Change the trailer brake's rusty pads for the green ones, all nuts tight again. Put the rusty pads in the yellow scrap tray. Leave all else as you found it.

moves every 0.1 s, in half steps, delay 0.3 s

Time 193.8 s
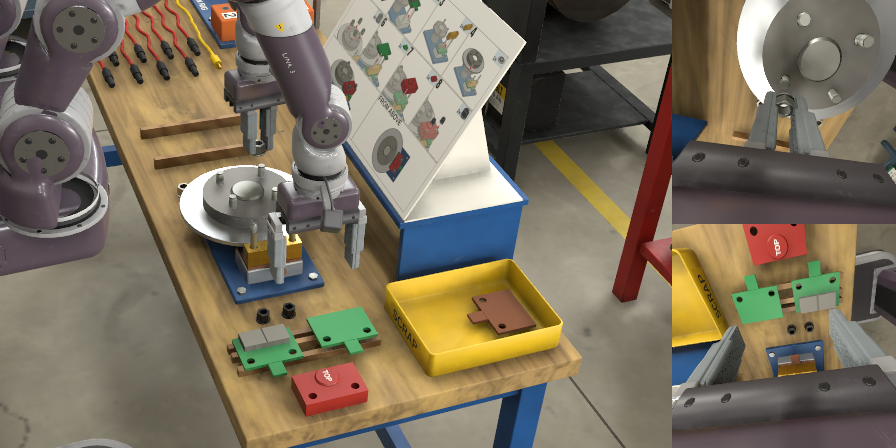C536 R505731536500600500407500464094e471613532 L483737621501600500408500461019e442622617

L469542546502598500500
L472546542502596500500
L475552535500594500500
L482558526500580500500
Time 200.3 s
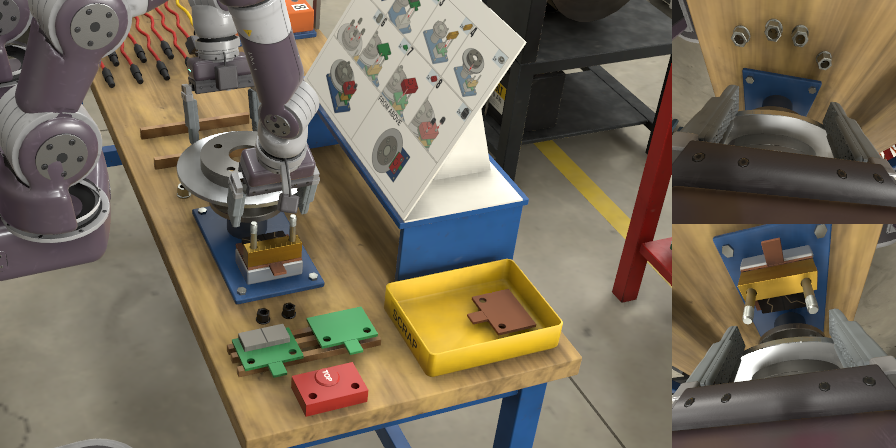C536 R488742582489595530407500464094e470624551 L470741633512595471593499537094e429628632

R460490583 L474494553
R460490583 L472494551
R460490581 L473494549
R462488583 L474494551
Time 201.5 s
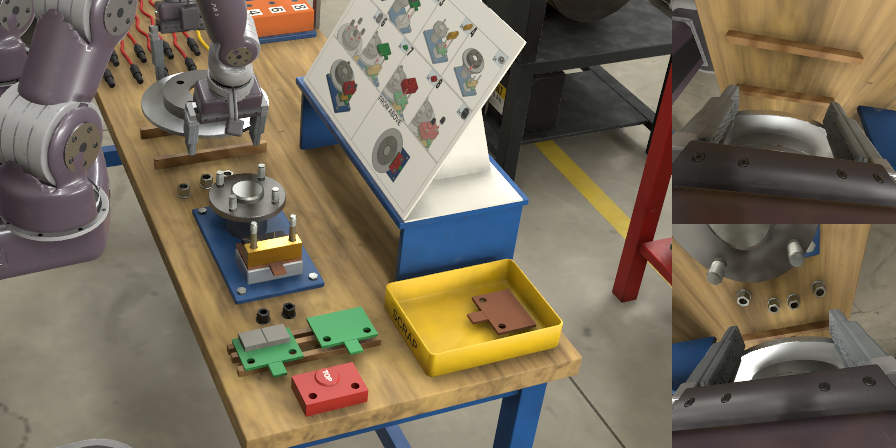C536 R469742626490595530406500466094e455628576 L450740677511595471594500534094e418632656

R471522560 L489534523
R480534544 L497546506
R486542528508492503500 L503552490
R489542521 L507552481
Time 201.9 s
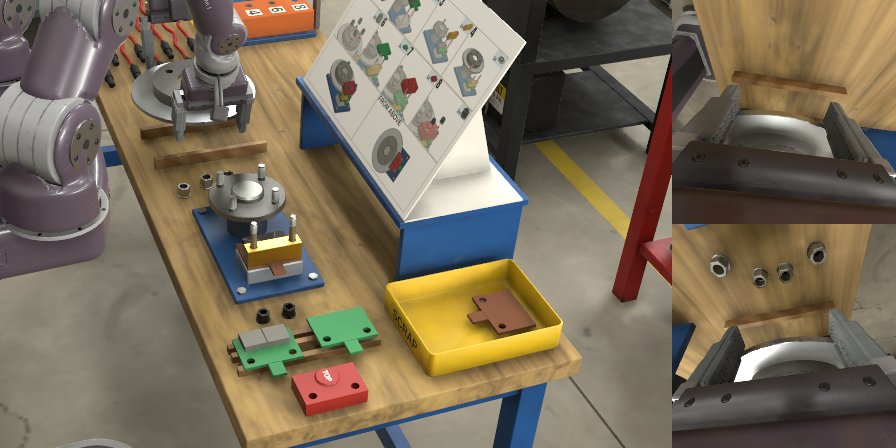C536 R462746641490595530406500466094e451633585 L443743693511595471594500534094e415638664

R490530517 L507540477
R489516519 L505526477
R489500519 L505512479
R489490519
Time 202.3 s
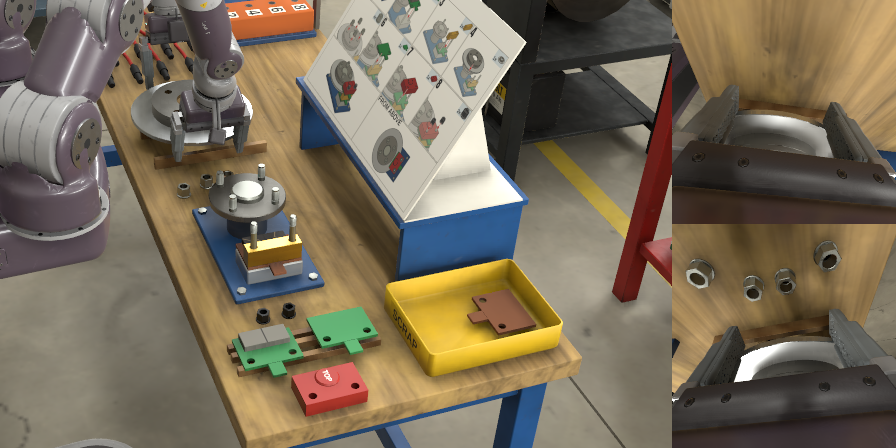C536 R461758643489595530406500467094e452644590 L442756695510595471594500534094e416647669

hold
L507496477
hold
R491492519 L507504479
R489498519 L507514479
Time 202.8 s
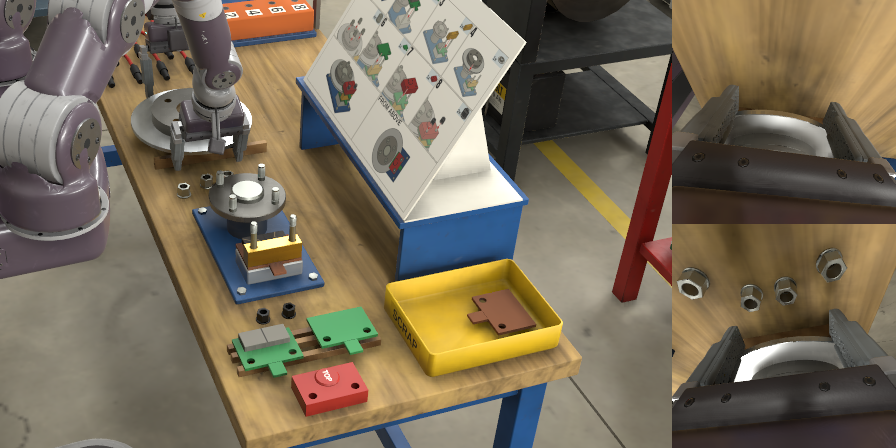C536 R461761643490595530406500467094e452647591 L442759695510595471594500534094e416650670

R489504519 L507520477
R491504519 L507518479
R491502517 L507512479
R492496515 L505506480
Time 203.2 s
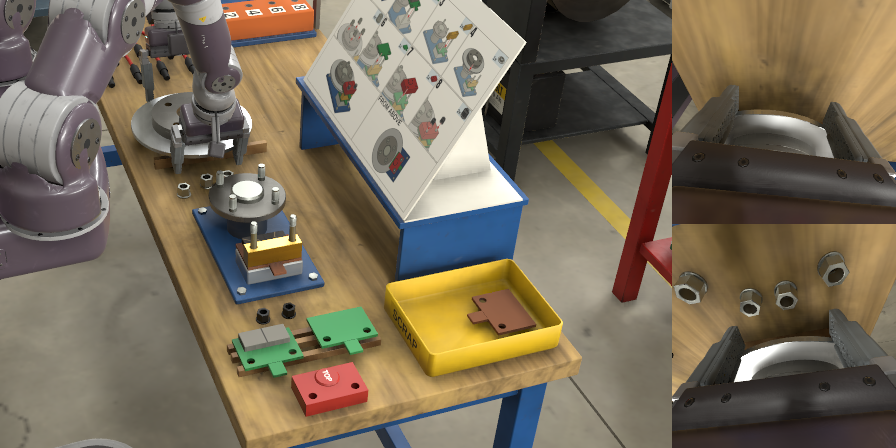C536 R461763643490595530406500467094e452649592 L442762695510595471594500533094e417652671

R493494509 L504502486
R495492503 L501496494
R498494498 L500492500
R501494494 L497492504
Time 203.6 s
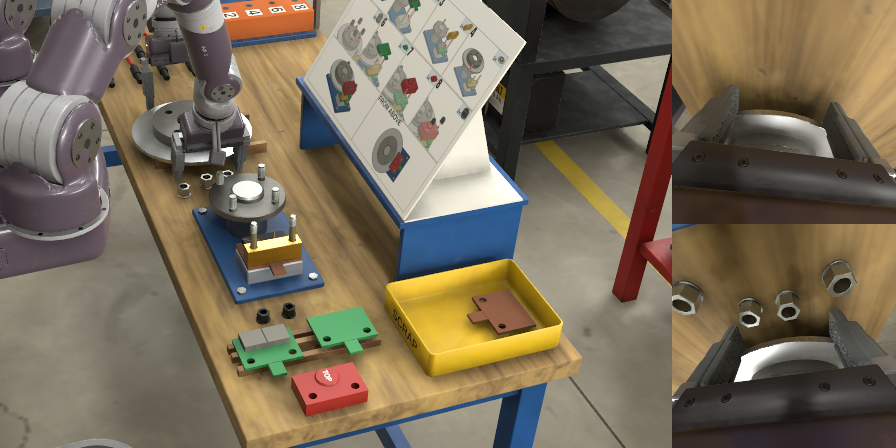C536 R461766643489595530406500466094e453652592 L442765695511595471594500534094e417655672

R501496496 L497494504
hold
hold
hold
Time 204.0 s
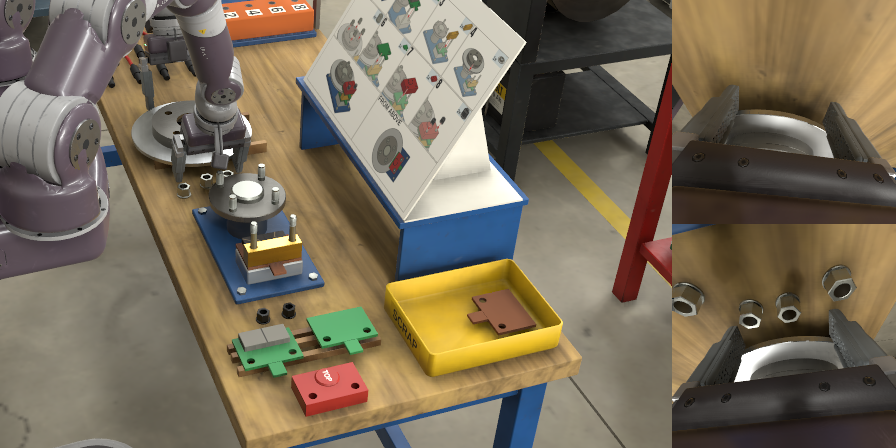C536 R461766642488594532407500464094e453652591 L442765696513594469593499536094e416656673

hold
hold
L501496496
L501494494
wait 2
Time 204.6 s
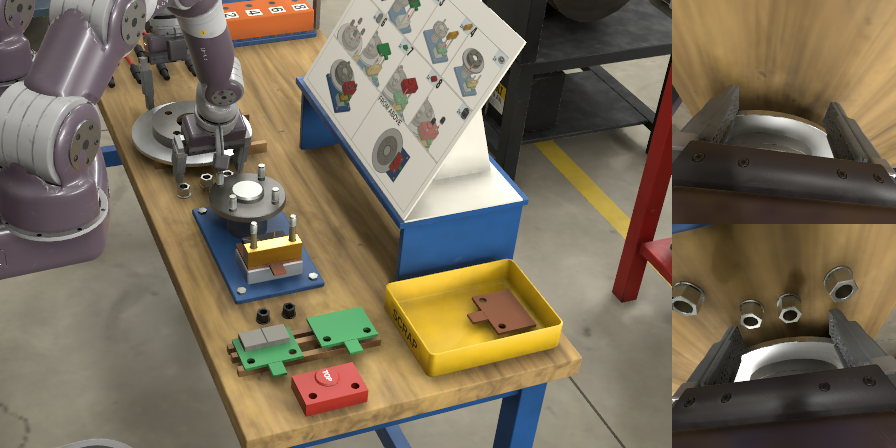C536 R461766642487594532407500463094e454653591 L442765696513594468593500537094e416657673

R499484496 L499484496
R499468496 L501470492
R503444492 L507450479
R505424482498498498500 L514440462502498502500
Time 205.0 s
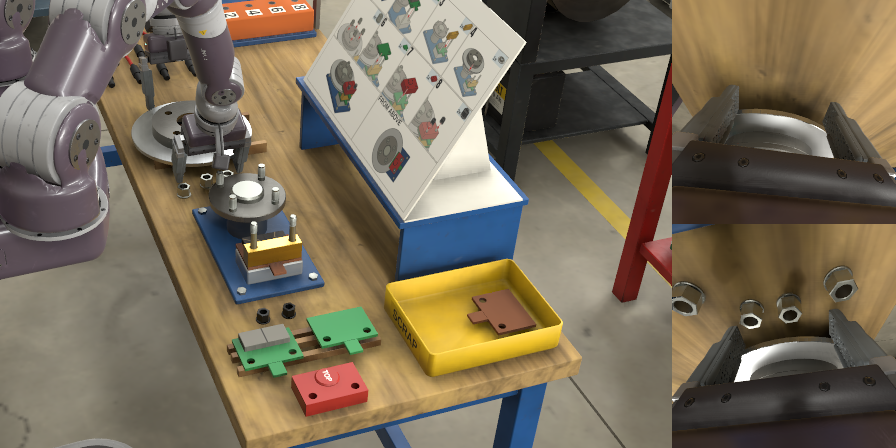C536 R461766642488594532407500463094e454653591 L442765696513594469593499537094e416656673

R514420460494498497500 L521448438504498503500
R525426439490500497500 L532458420506500503500
R533440422490500497500 L537468410506500503500
R537454410490500497500 L536474406506500503500
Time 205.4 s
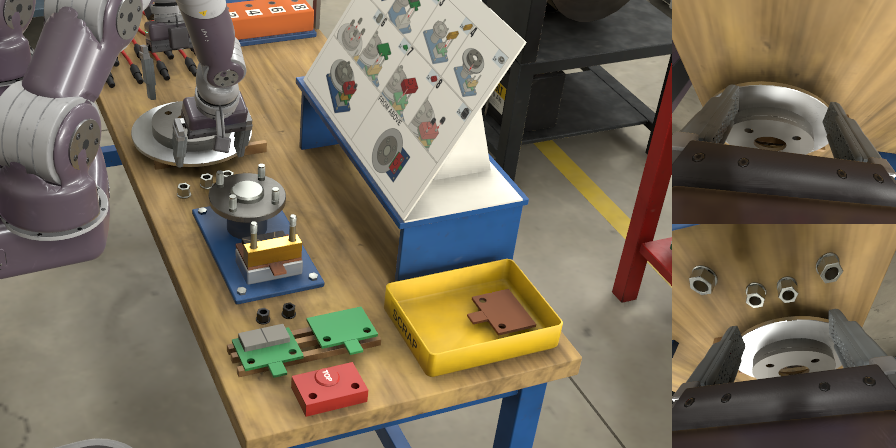C536 R462758641488594532407500463094e453643588 L443757693513594469593499537094e417647668

R538464404490500499500 L536478404506500503500
R540470403490500497500 L536480404506500503500
R541476401490500497500 L538480404506500503500
R541480399488500496500 L538480406506500501500
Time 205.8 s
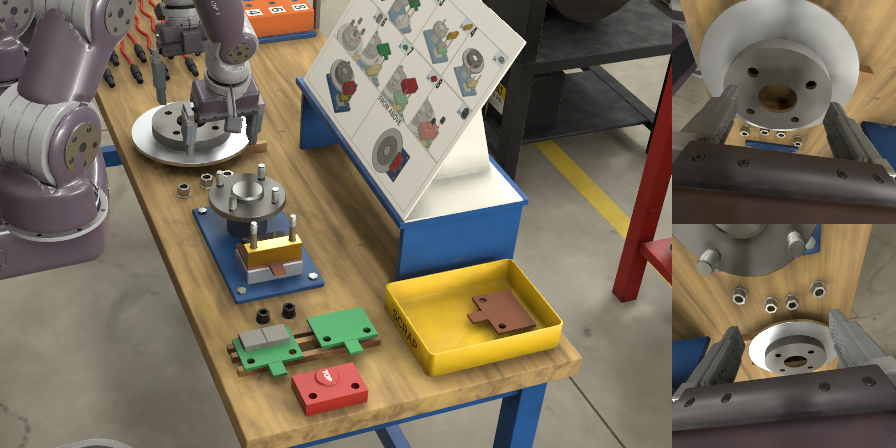C536 R468742625490596526407501463094e455628577 L452748673510596475593500537094e421636655

R541484399488500496500 L538484406506500501500
R541486399490500497500 L538484406506500503500
R541488399490502497500 L538484406506500503500
R541490399489502494500 L538484404506500501500
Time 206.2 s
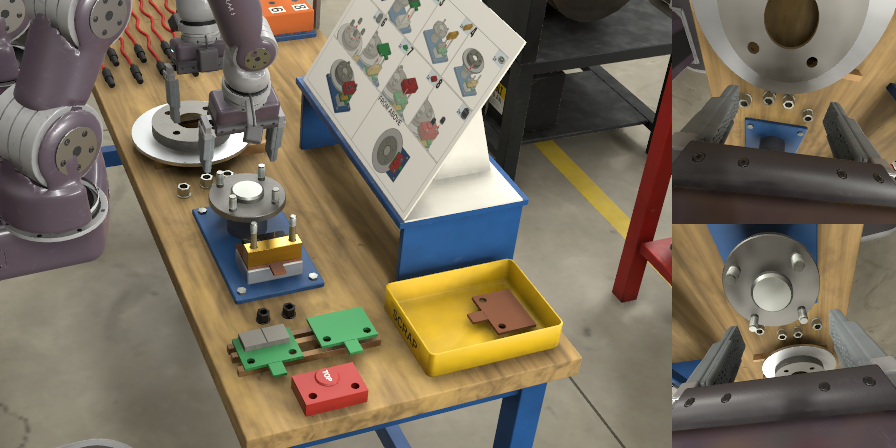C536 R477736604492598520407500463094e458620565 L460744652508598480593500538094e426630640

R541490399489500494500 L538484404506500501500
R543490399488500496500 L538486406506500501500
R541494399488500496500 L538486406506500503500
R541494399489500494500 L540486405506500503500
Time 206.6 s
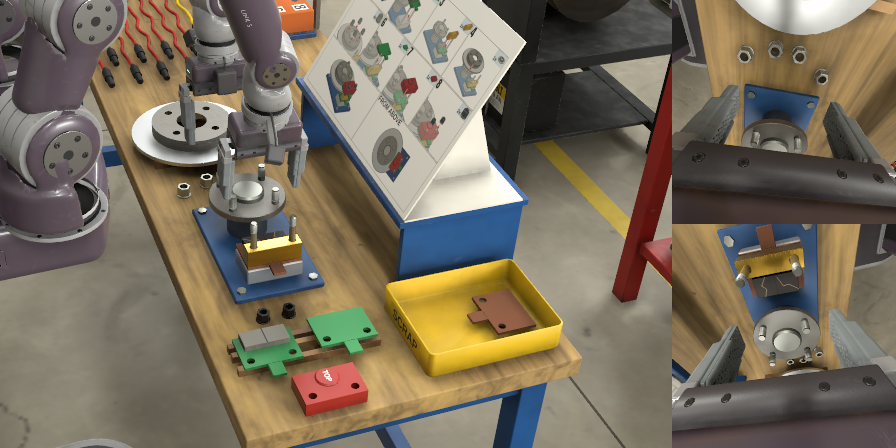C536 R486734583494599514407500464094e462616554 L469741632506599486593500538094e430626627

R541494401488500496500 L540486405506500501500
R541496401488500496500 L540486407504500501500
R538498404490502497500 L540488407504500503500
R532498416490500497500 L538488406506500503500
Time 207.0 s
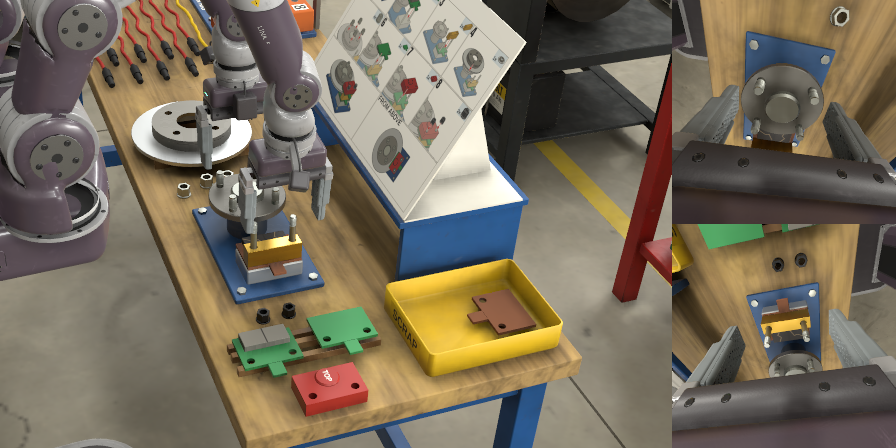C536 R494732564496600509407500464094e465614543 L477739613504600491592500538094e435625613

R523498439492500497500 L535488412506500501500
R513498464494500497500 L532490422504500501500
R504496484 L522492445502500500500
L513496467
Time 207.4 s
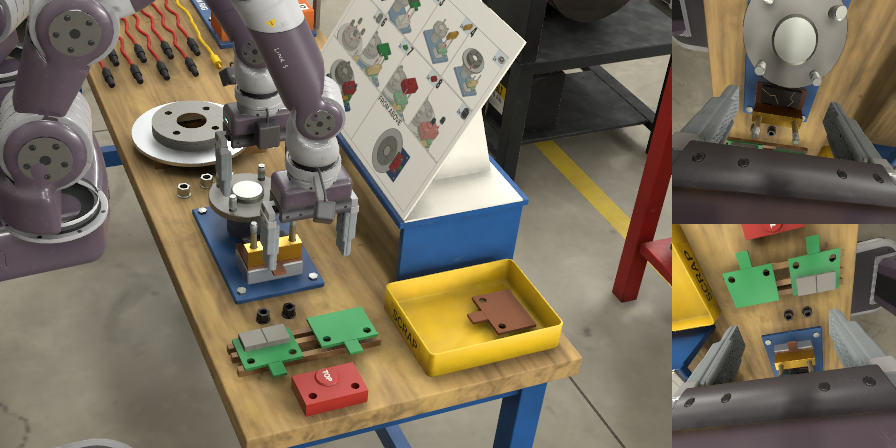C536 R503732541499600503407500464094e469614534 L487736590501600497592500538094e439628601

R498498502 L506496487
L501498496
R498498500
hold
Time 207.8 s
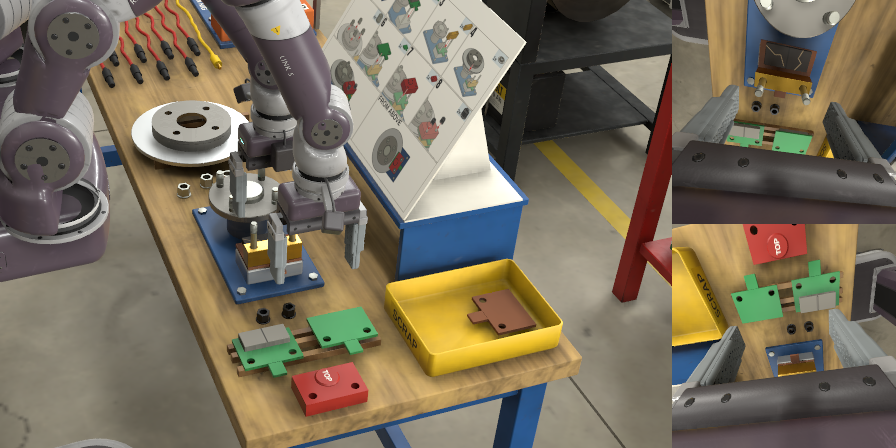C536 R505732536500600501407500464094e469615532 L492735577500600500592500538094e442631593

hold
hold
L497500504
L497500506
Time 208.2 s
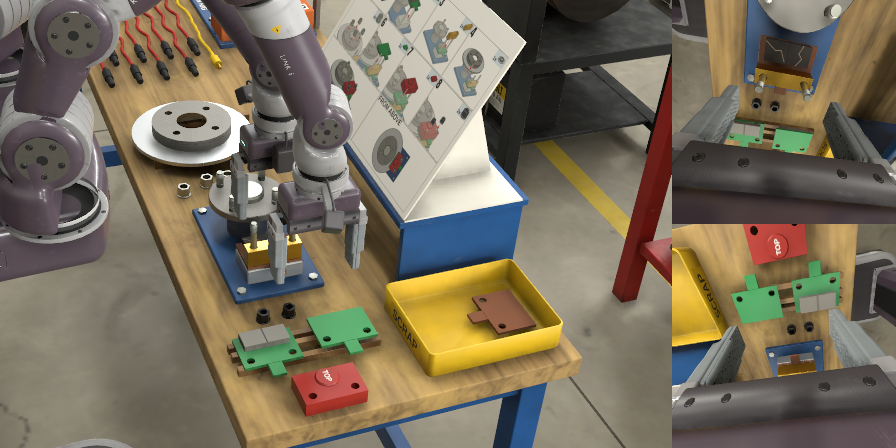C536 R506732536500600500407500464094e470615532 L492735576500600500592500538094e442631593

hold
hold
hold
L496510499
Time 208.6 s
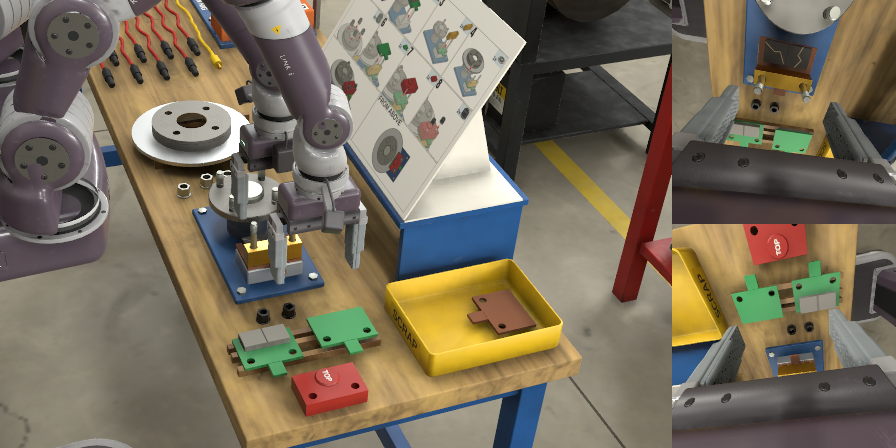C536 R506732536500600500407500464094e469615532 L492735577500600500592500538094e442631593

L496524499
L498542502
L498558502500502500500
L496562499
L498556500
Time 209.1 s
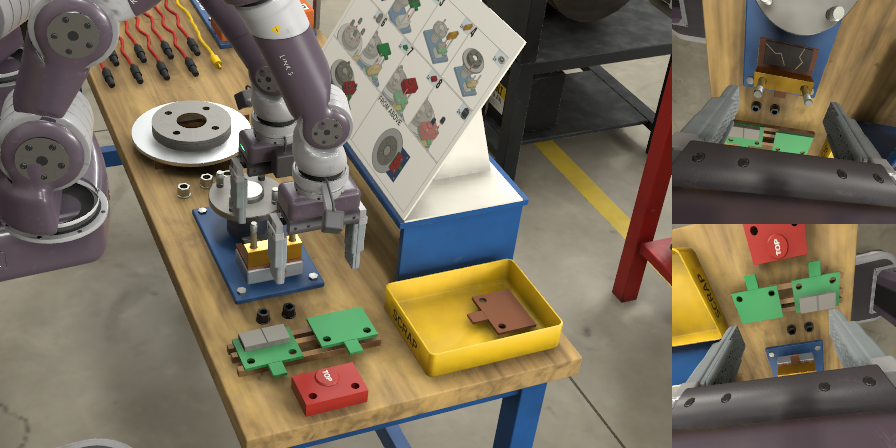C536 R505732536500600500407500464094e470615532 L492737577500600500592500538094e443633593

L498542502
L496528501
L496514501
hold
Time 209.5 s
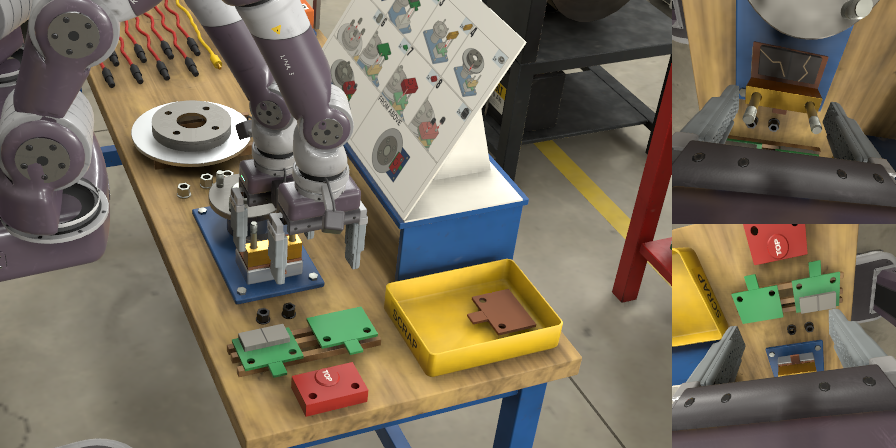C536 R506732536500600500407500464094e469615532 L492751577500600500593500537094e448641591

hold
L498498500500500500460
L498500500500500500460
L498500502500500500460
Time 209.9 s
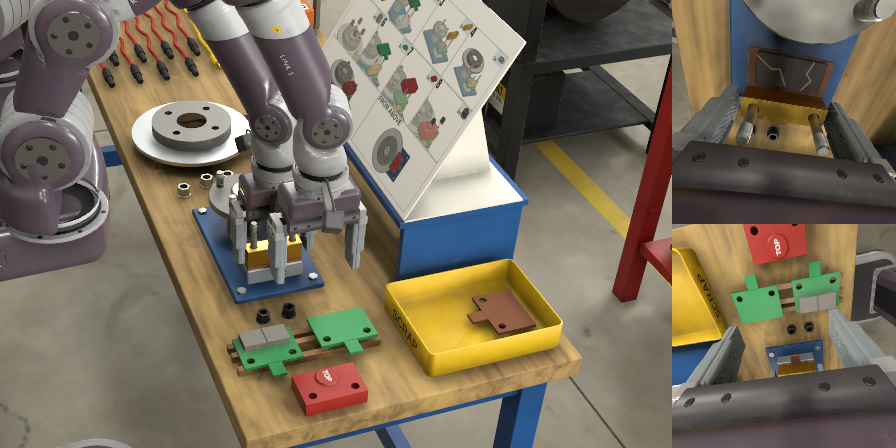C536 R505732536500600500407500464094e469615532 L492755577500600500593500538094e449644591

L498500502500500500490
L498500502500500498490
L498500502500500498490
hold
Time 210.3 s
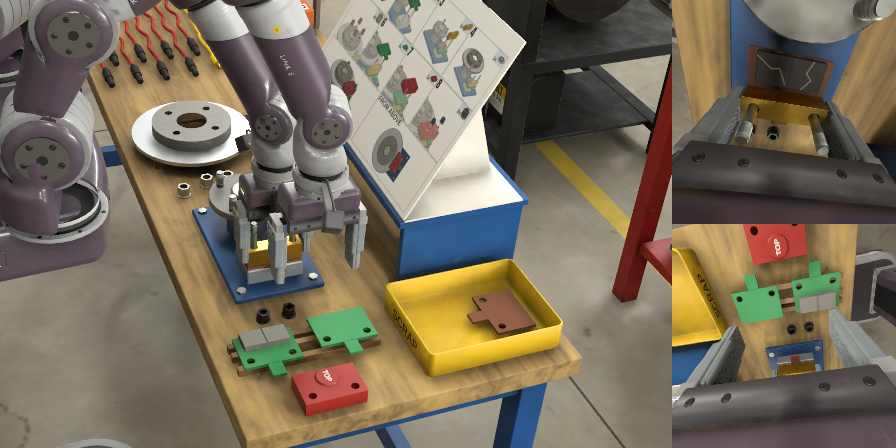C536 R505732536500600500407500464094e469615532 L492755577500600500593500537084e449644591

hold
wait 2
L498488502
L498476502
L498460500
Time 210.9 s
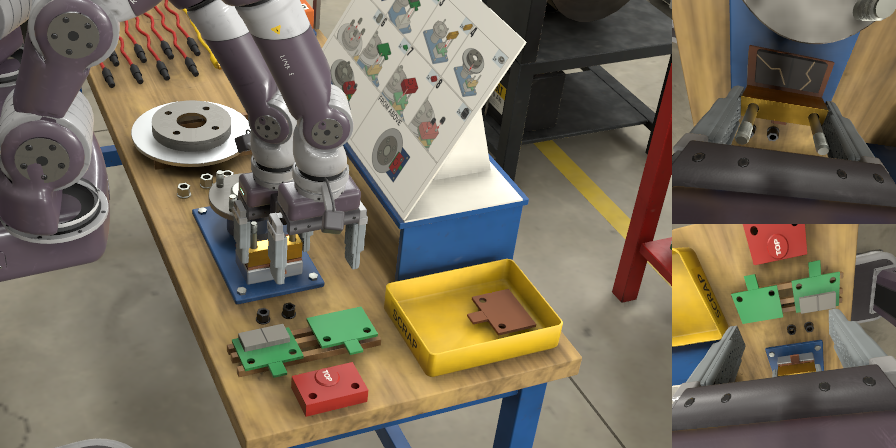C536 R506732536500600500407500464094e470615532 L492755577500600500593500538084e449644591

L498450500
L498448500
L498450502
L498450502
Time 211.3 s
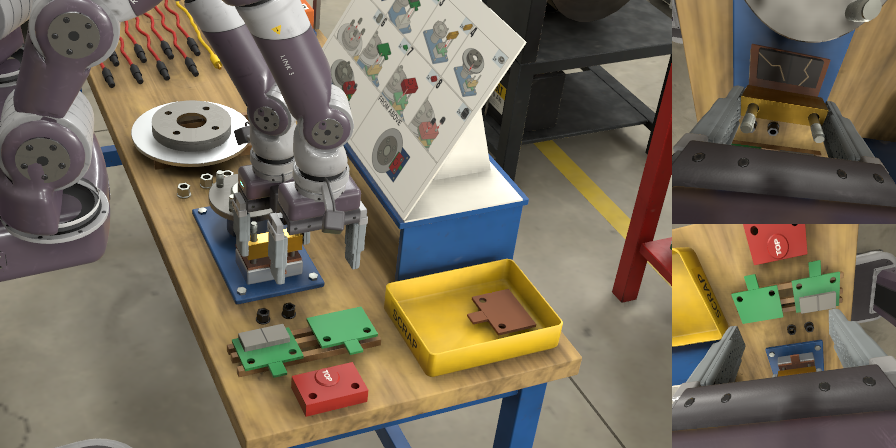C536 R506732536500600500407500464094e469615532 L492750577501600500593499537084e447641591

R497498504500500500485 L495448503
R492500513 L492448515
R486500526 L485452532
R478502551 L475460559
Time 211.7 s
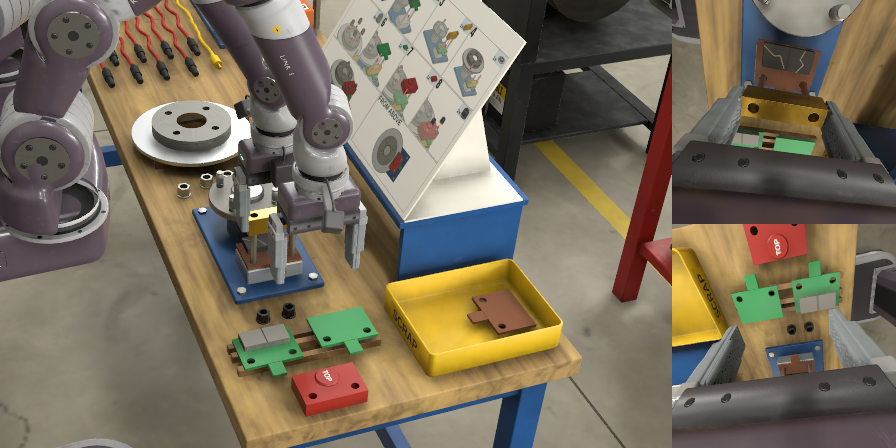C536 R506732536500600500407500464094e470615532 L492739577501600500593499537084e443634592

R469504574 L466470580
R463506590 L461482589
R460506597 L460488593502498502500
R458506597 L460494593
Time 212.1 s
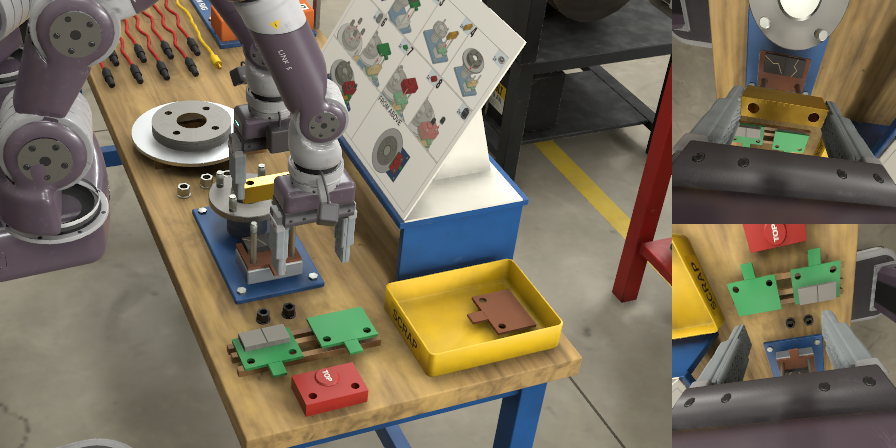C536 R503732542500600500407500464079e469615535 L489729584501600500593499537084e438625598

R458508597 L461496591
R461508591 L462498583
R466506582 L467500574
R473502559 L476502553
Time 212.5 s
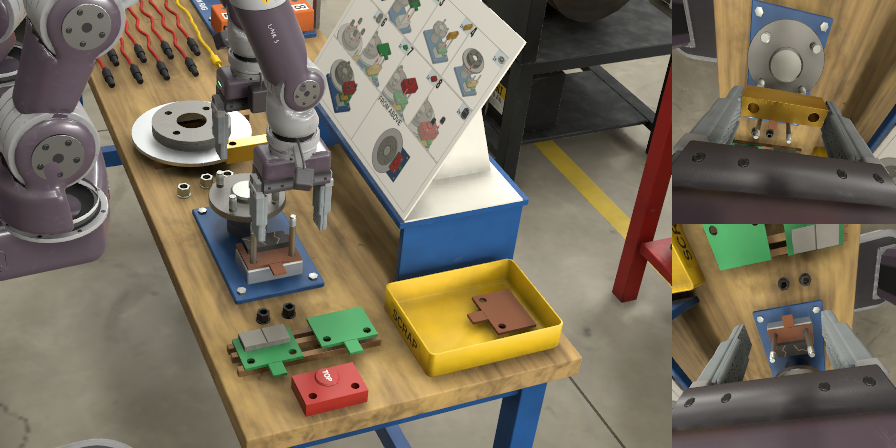C536 R495734563500600499407500464079e465616547 L481726604500600499592500538084e432619608

R485500536 L485500532
R492500515 L492498513
L498498502
hold
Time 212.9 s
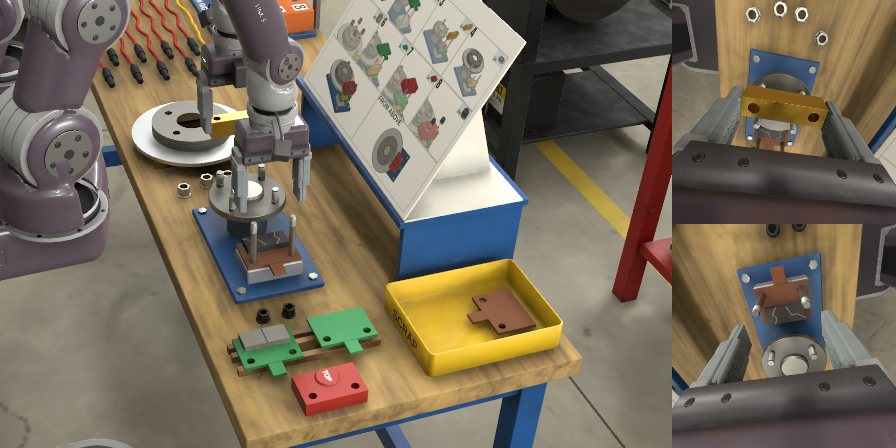C536 R489735580500600499407500464079e462618557 L474727620500600500592500538084e428617615

hold
hold
hold
hold
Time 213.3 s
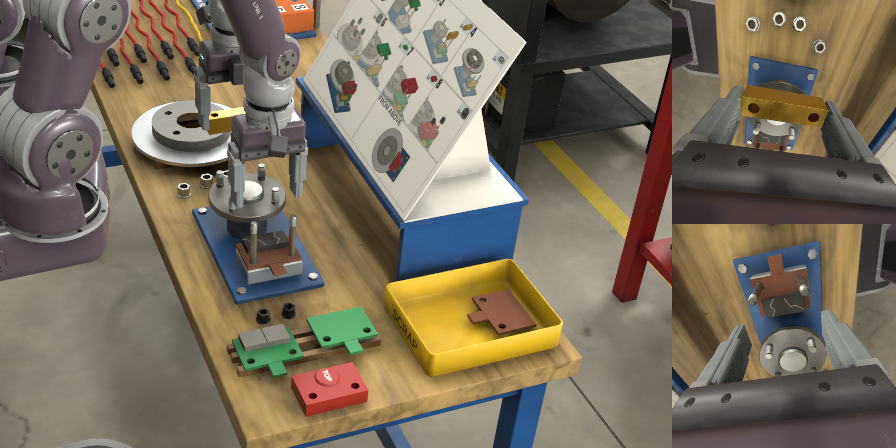C536 R488736582500600500407500464079e461618559 L474727622500600500592500538084e427617616

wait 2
R500512500
R500528500
R500548500
R500564500
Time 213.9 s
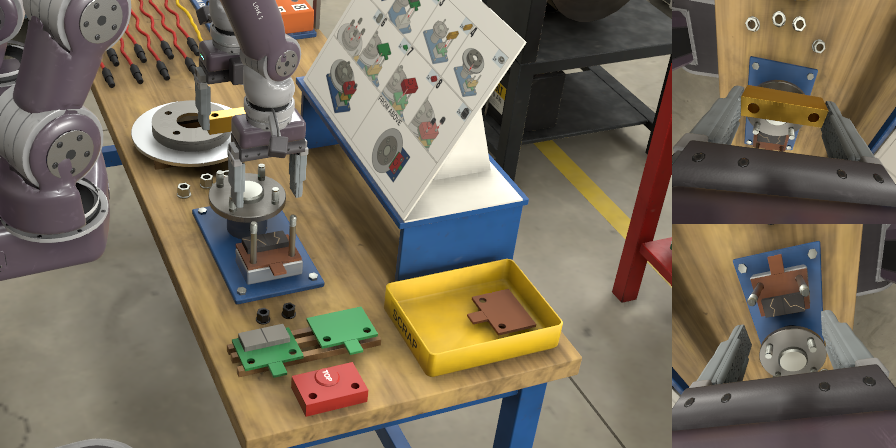C536 R488736582500600500407500464079e461618558 L474727622500600500592500538084e427617616

R498568500
R498562500500500498500
R498546500 L498498498
R498528500
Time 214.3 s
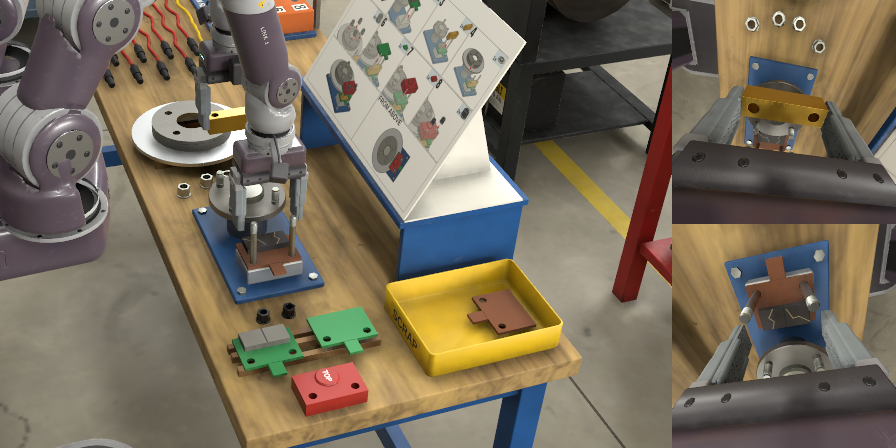C536 R488748582499600500407499464079e466625563 L474727622500600500592500538084e427617616

R498514498
R498504498
hold
hold
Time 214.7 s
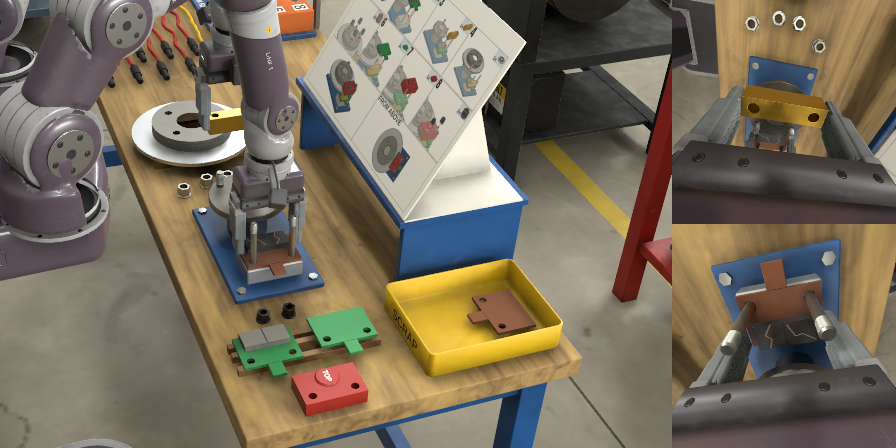C536 R488757582500600500407500464079e471634567 L474727622500600500592500538084e427617616

R498500500500500500460
R498500500500500500460
R498498500500500500460
R498498500500500500490
R498498500500500500490
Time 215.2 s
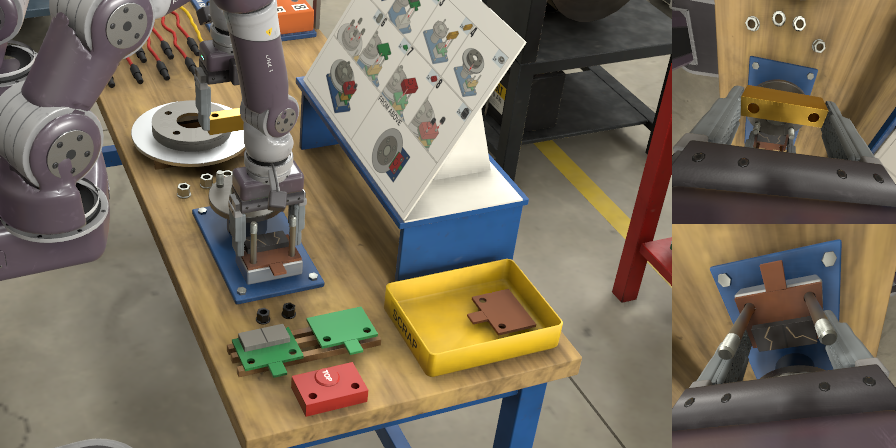C536 R488758582500600500407500464074e471634567 L474727622500600500592500538084e427617616

R498498500500500500490
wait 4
R498486498
R498474498
R498462500
R498454500
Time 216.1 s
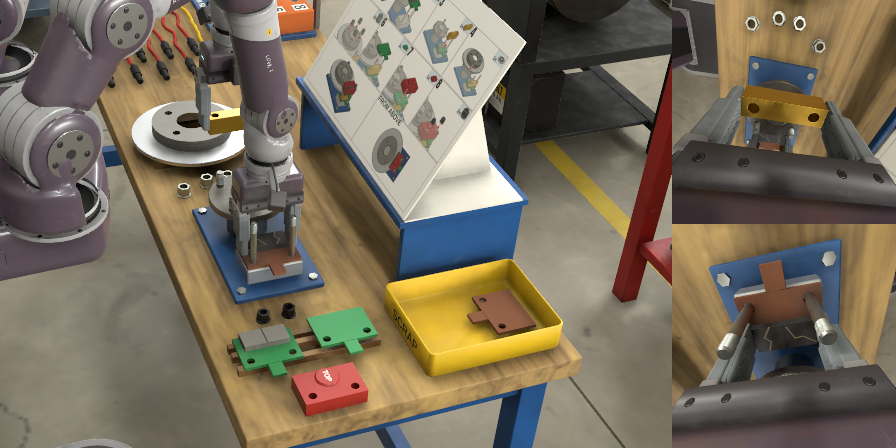C536 R488758582500600500407500464066e471634567 L474727622500600500592500538084e427617616

R498452500
R500454498
R500456500
R498456500
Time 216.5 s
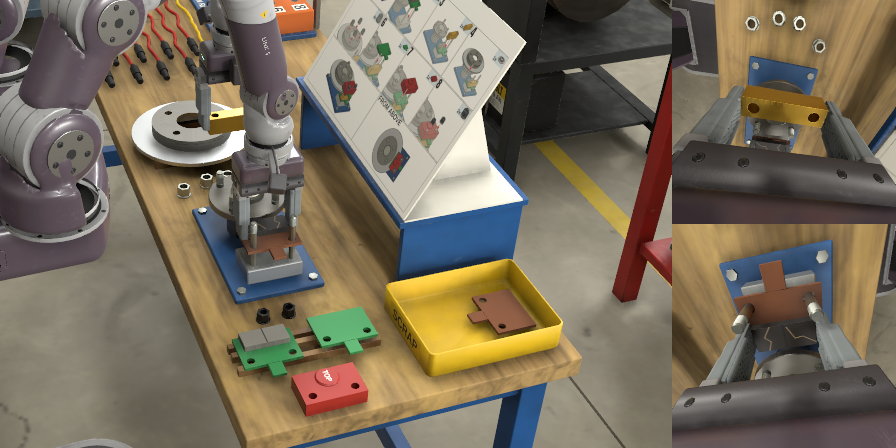C536 R488749582500600500407500464066e468629565 L474727622500600500592500538084e427617616

R500456498500502500500
R505456493500506500500
R525464477500522500500
R548472462500538500500
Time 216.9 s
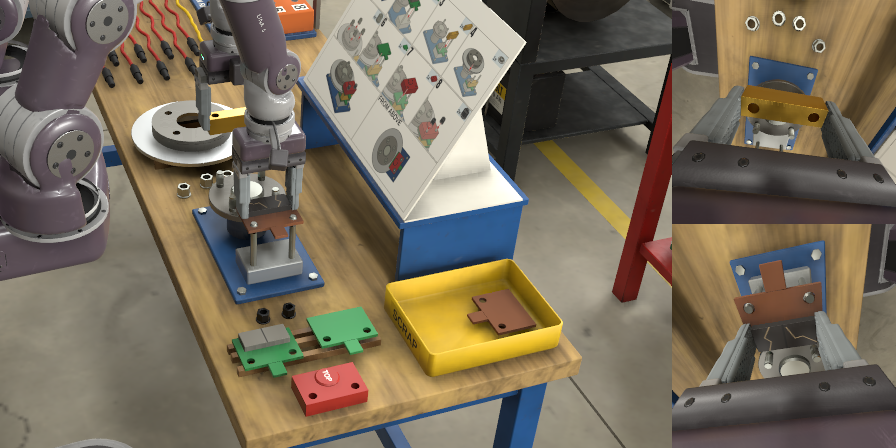C536 R488740582500600500407500464066e464622561 L474727622500600500592500538084e427617616

R566490449500548500500
R579504441500556500500
R584514439498558498500
R583518441498558498500
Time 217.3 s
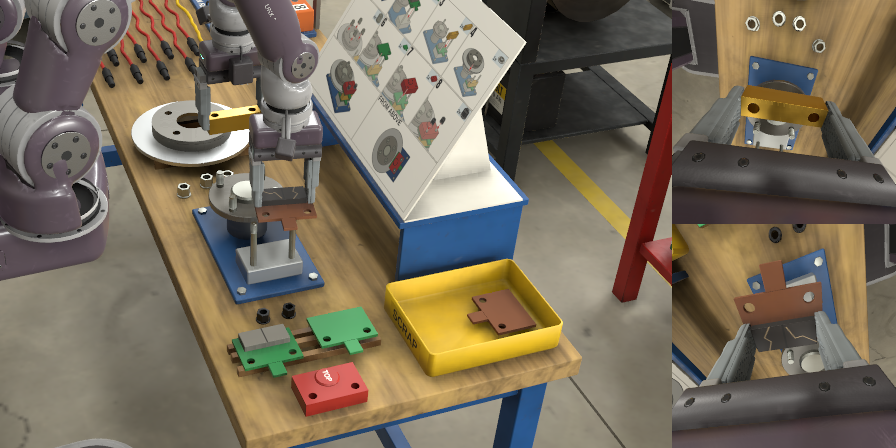C536 R496733576499600501401500484066e464617555 L474727622500600500592500538084e427617616

R585522444498558498500
R586524448498558498500
R588526452498556498500
R587530456500556498500
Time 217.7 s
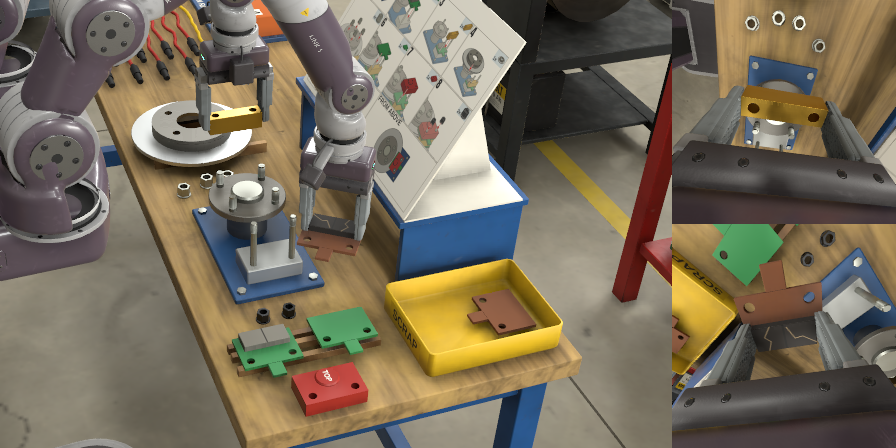C536 R514737563499600501404499528066e475622548 L474727622500600500592500538084e427617616

R590532463500558498500
R591534471498558498500
R591534483498556498500
R586538494500554498500
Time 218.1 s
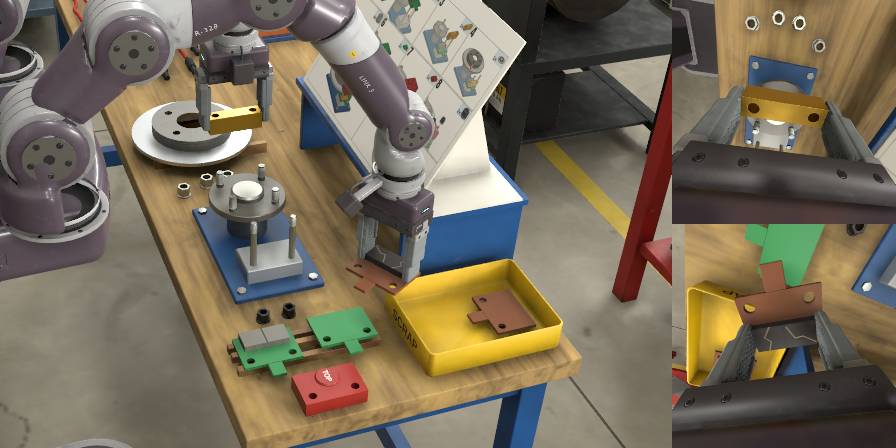C536 R534744553499600501425499566066e487633542 L474727622500600500592500538084e427617616

R561548501501538496500
R532556505499522496500
R512550504
R502542502500502498500
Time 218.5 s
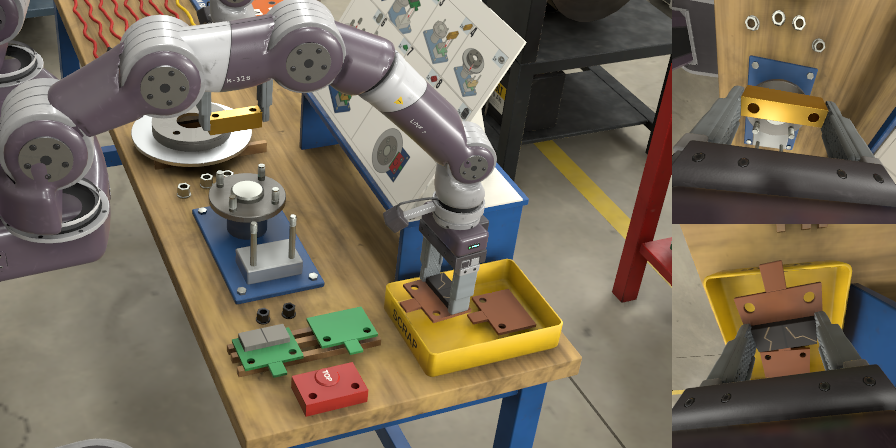C536 R551751550498600500455499589066e498650540 L474727622500600500592500538084e427617616

R498530502
R498520502
R498510502
R498502502500500500513
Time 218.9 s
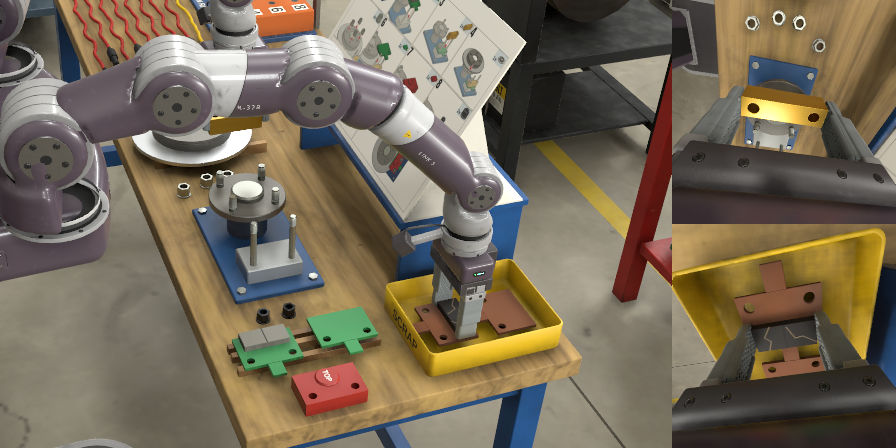C536 R556762550500600500464500593066e502663541 L474727622500600500592500538084e427617616

hold
R496498499
hold
hold
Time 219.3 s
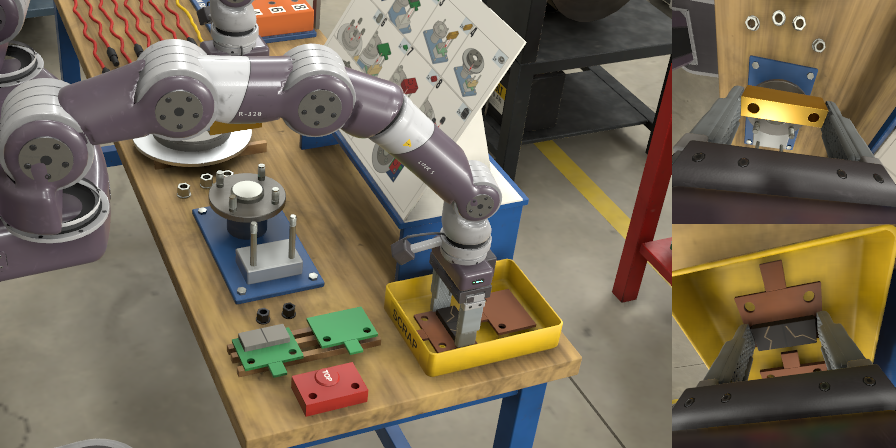C536 R556766550500600500464500593079e502665541 L474727622500600500592500538084e427617616

hold
R498486502
R496470501
R494448499500498500500
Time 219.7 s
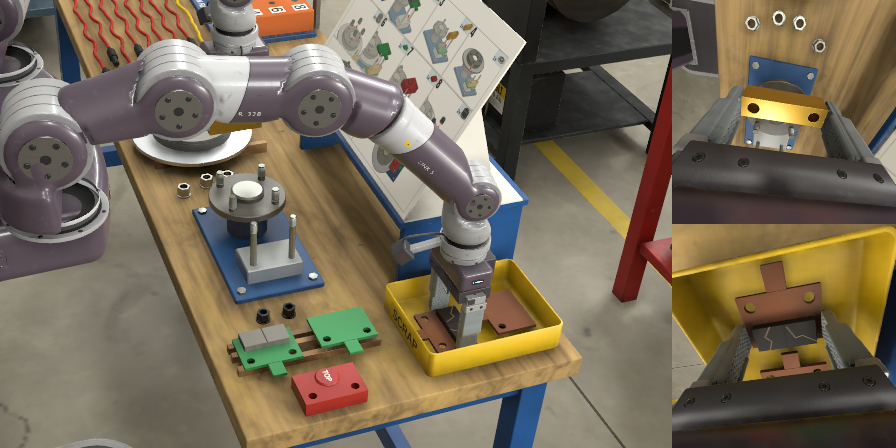C536 R556766550500600500464500593079e502666541 L474727622500600500592500538084e427617616

R486432498500490500500
R459434492500468500500
R425450485500444500500
R408468481500434500500
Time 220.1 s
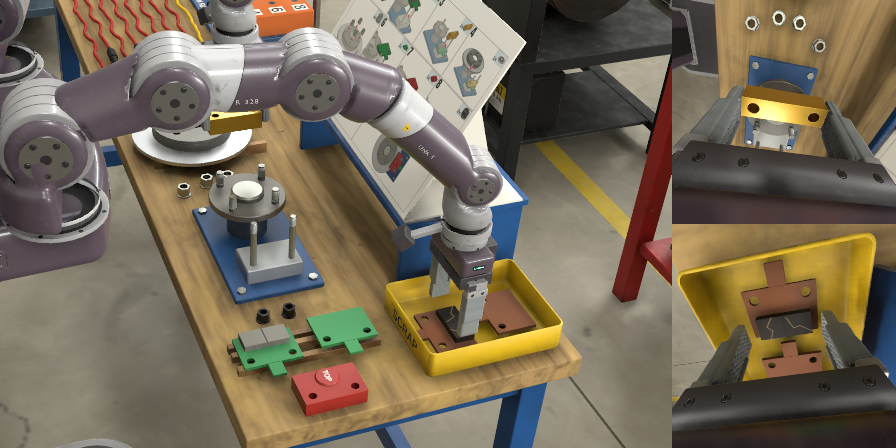C536 R555758550500600500462500593079e501660540 L474727622500600500592500538084e427617616

R402480480498434502500
R400488479498434502500
R400494481500434502500
R400496479500432502500
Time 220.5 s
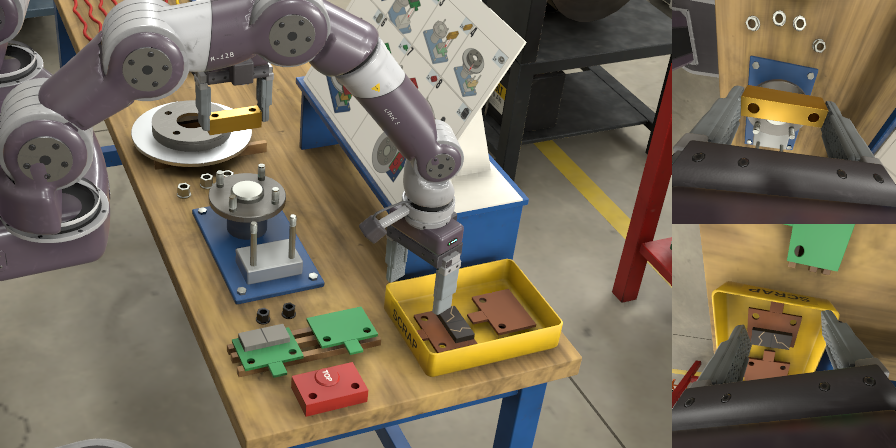C536 R539749547501600500428500569079e494642539 L474727622500600500592500538084e427617616

R400496479500434502500
R400498479498434502500
R400500479498434502500
R408500481500440502500
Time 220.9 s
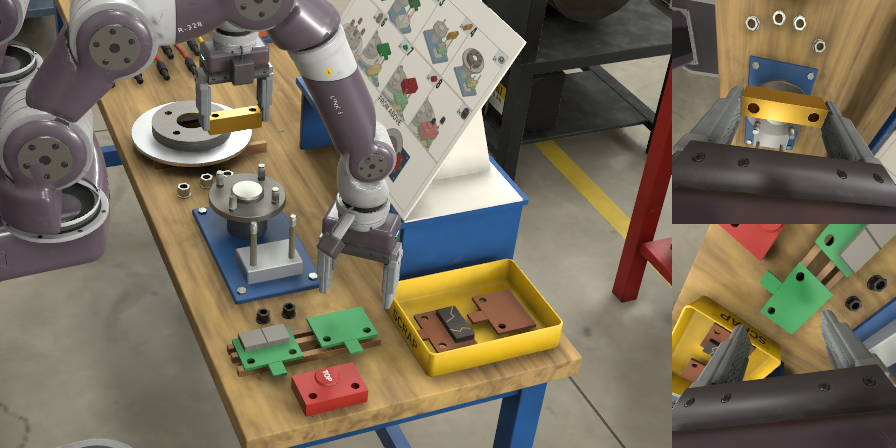C536 R518747543501600501403501525079e484630537 L474727622500600500592500538084e427617616

R419502484500448502500
R441502487500462502500
R463500493500476500500e498492500 Le500502500
R482498497e502498500
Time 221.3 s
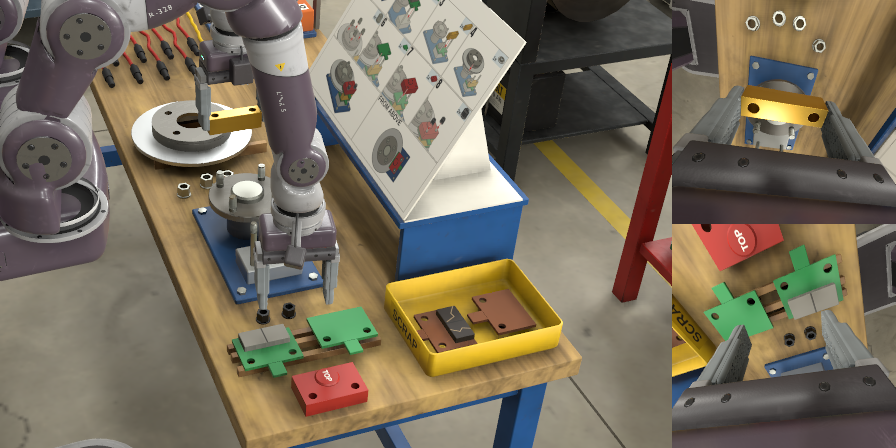C536 R497747539501600500402501478079e476624535 L474727622500600500592500538084e428617616

R494498499500498502500
hold
hold
R496508497
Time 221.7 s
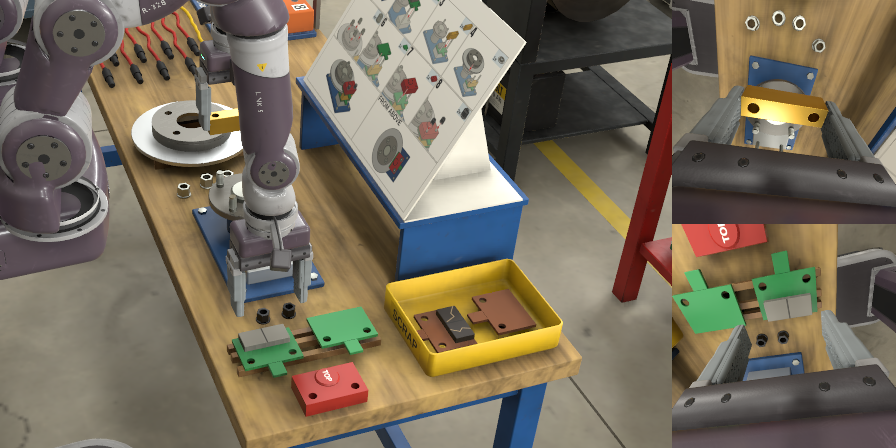C536 R491748537500600500407500463079e474622535 L474727622500600500592500538084e427617616

R496518497
R495534495
R495546493e522542501 Le500498500
R495550495500502498500
